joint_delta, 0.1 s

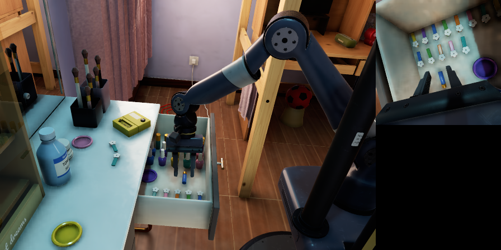R joints -73 55 76 21 61 61, 136 481 54, -35 -6 -94, 1 100 -6, 40. Torso joints 349. Camera -549 479 687, 83 0 -55, 5 -100 7

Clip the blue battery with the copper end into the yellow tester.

R501516500504484493500
